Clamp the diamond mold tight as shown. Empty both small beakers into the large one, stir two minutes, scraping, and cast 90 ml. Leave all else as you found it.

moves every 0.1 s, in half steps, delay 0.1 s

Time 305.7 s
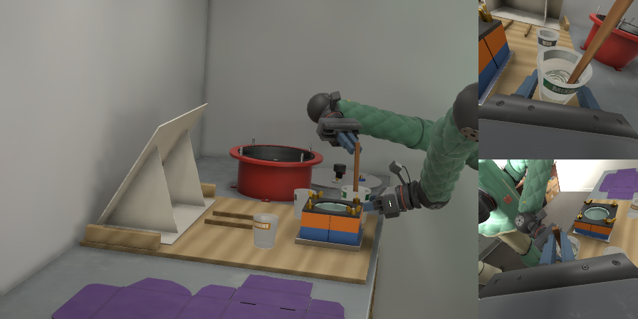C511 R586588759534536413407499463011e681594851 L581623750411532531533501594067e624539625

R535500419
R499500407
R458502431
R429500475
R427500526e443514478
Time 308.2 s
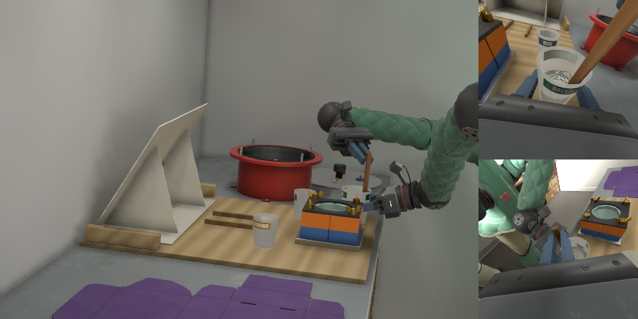C511 R592593752534537413407498463011e686592853 L581623749411532531533500594067e623539624

R456502440
R433498482
R431498528
R454496561
R489496574
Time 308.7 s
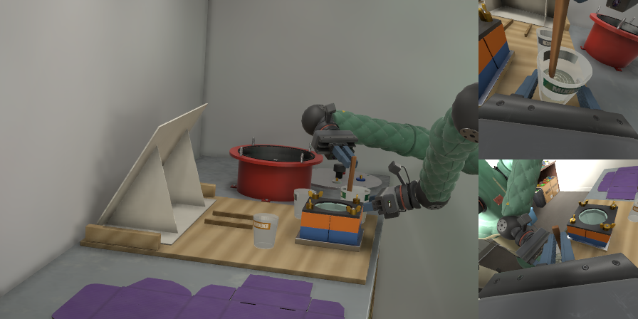C511 R579595747535536413407500463011e672597848 L581623750411533531533500594067e623539625

R527496558
R555496526
R552498504
hold
hold
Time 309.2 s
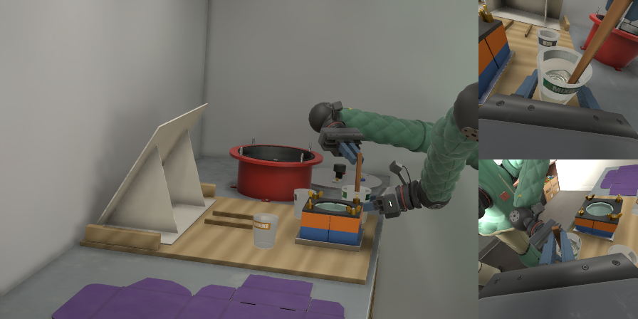C511 R586594757534537413407499463011e682594852 L581623749411532531533501594067e623539625

hold
hold
hold
hold
R517496491
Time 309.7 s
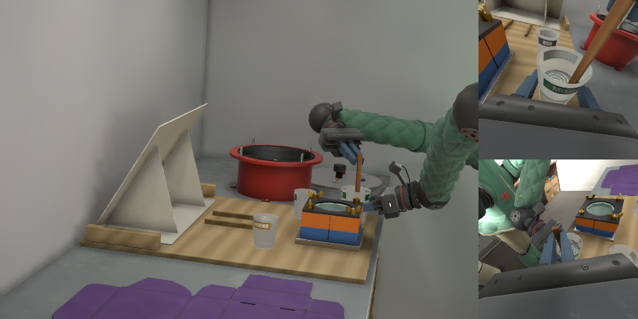C511 R586595757534536413407499463011e682594852 L581623750411532531533501594067e623539625

R539498477503500500500
R543498450
R520498422
R484498422
R447498454
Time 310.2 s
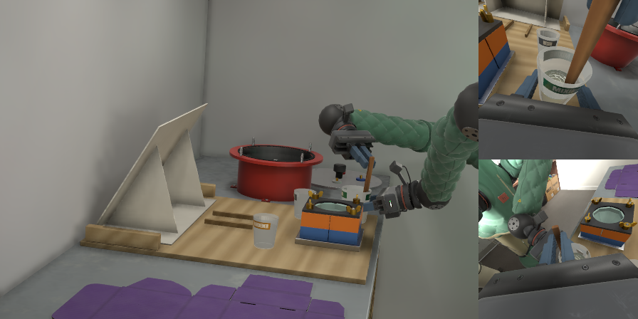C511 R591595745535538414407500463011e683594852 L581623749411532531533501594067e623539625

R431496502
R435496546
R463496575
R499498581
R536498560
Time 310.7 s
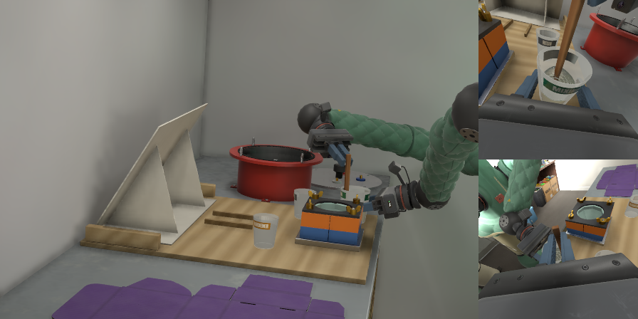C511 R577595753535537414407500463011e672598848 L581623750411532531533500594067e623539625

R565496528
R573496485
R562496446
R533498418
R498500408
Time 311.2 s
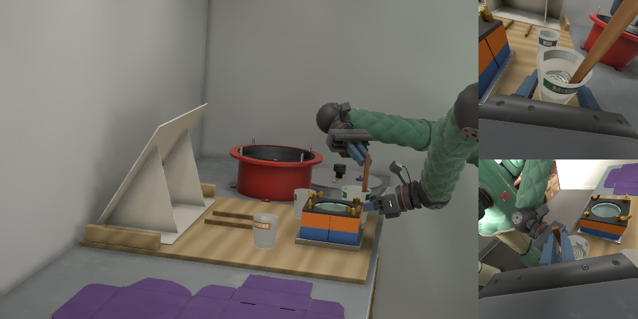C511 R591595752534538414407499463011e685593853 L581623749411532531533501594067e623539624

R464500434
R433498479
R430496532
R447496568
R484496579
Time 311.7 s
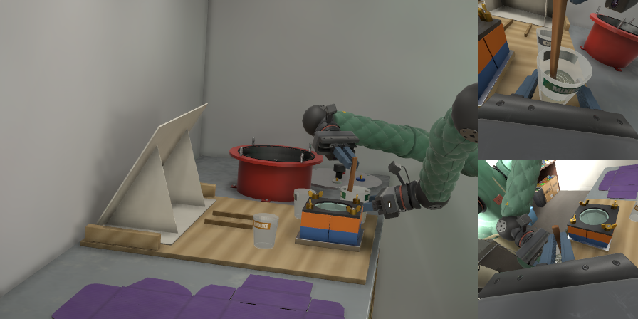C511 R579595747535537414407500463011e672599848 L581623750411532531533500594067e623539625

R521498576
R553496546
R572496506
R566496461
R545498426
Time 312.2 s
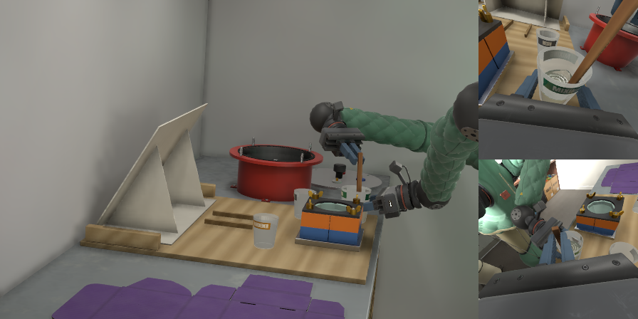C511 R588595758534537414407499463011e683594852 L581623750411532531533501594067e623538625

R513498412
R475500420
R446498458
R428496511
R438496554
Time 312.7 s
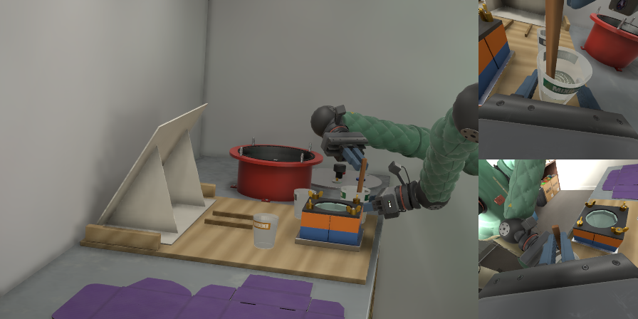C511 R584595742535537414407500463011e675598849 L581623750411532531533500594067e623539625

R465496578
R506498573
R543496559
R565496522
R575496484
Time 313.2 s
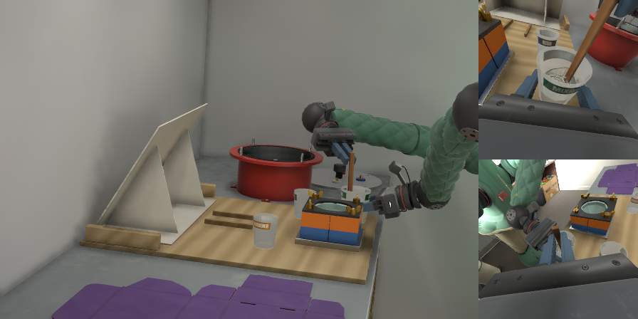C511 R583595759534537414407500463011e678597850 L581623750411532531533501594067e623539625

R556498443
R527498415
R491498412
R454498438
R433496488
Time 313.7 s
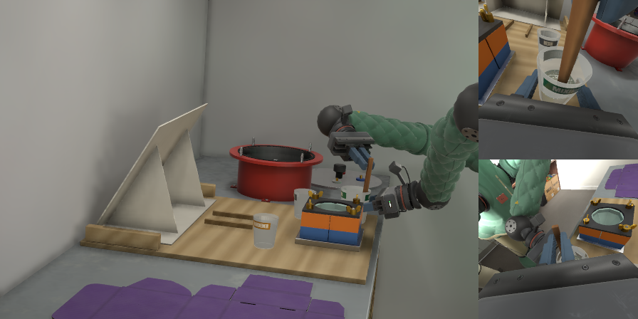C511 R589595743535538414407500463011e680596851 L581623749411532531533500594067e623539625

R431496536
R454496570
R488496581
R527498566
R560496539
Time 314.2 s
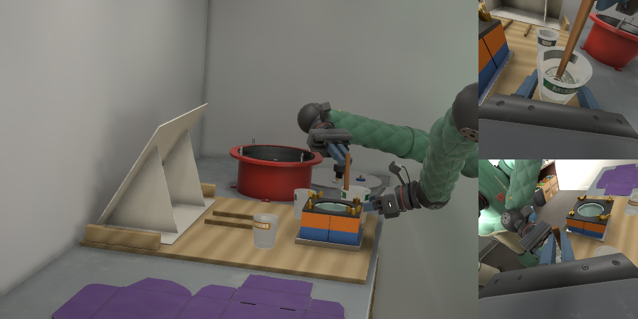C511 R578595756534537414407500463011e673600848 L581623750411532531533500594067e623539625

R574496496
R569496456
R542498426
R508498409
R472500425
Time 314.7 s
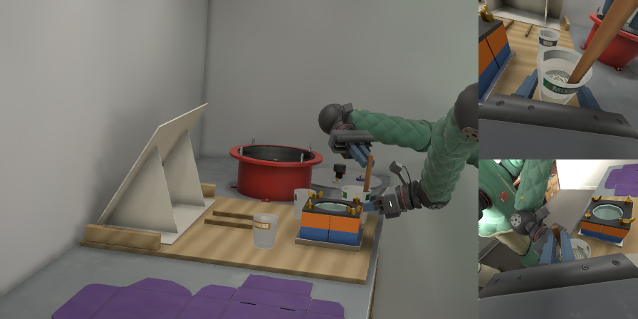C511 R592595749534538414407499463011e685594852 L581623749411532531533501594067e623539624

R440498467
R429496518
R438496557
R471496578
R509498579
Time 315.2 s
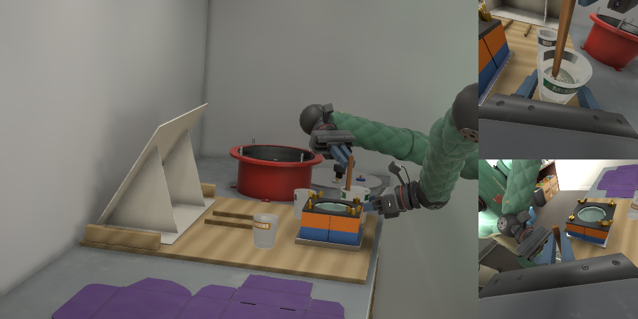C511 R578595750535537414407500463011e671602847 L581623750411532531533500594067e623539625

R544496558
R568496516
R570496471
R555496433
R523498416
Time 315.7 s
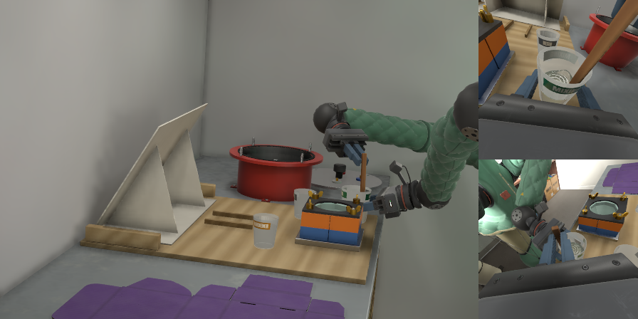C511 R590595755534538414407499463011e685594852 L581623749411532531533501594067e623538625

R488500412
R453500448
R429498495
R433496543
R457496573
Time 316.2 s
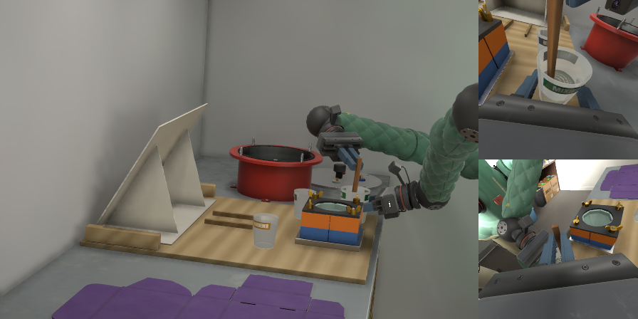C511 R581595744535537414407500463011e673602848 L581623750411532531533500594067e623539625

R494496581
R532496570
R560496536
R572496495
R562496451
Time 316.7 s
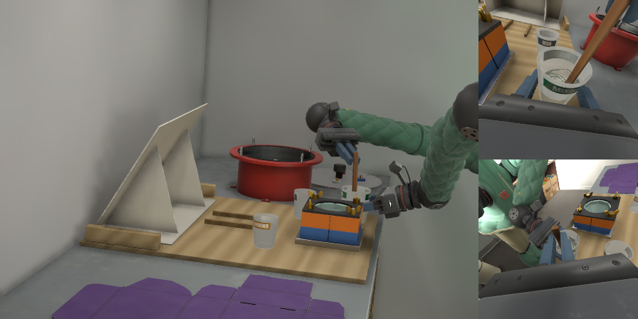C511 R585595759534537414407499463011e681597851 L581623750411532531533501594067e623538625

R537498419
R501498414
R465500430
R438498472
R428496525
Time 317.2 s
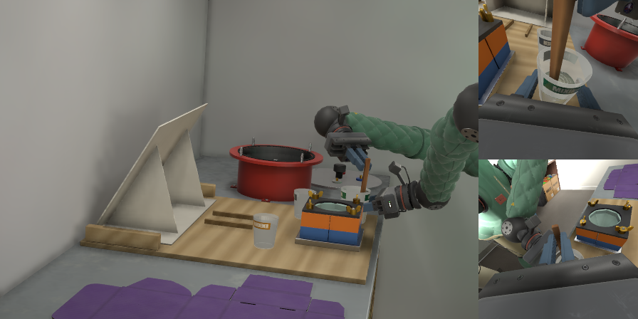C511 R587595742535537414407500462011e677600850 L581623749411532531533500594067e623539625

R444496563
R477496581
R518496565
R553496535
R555496507
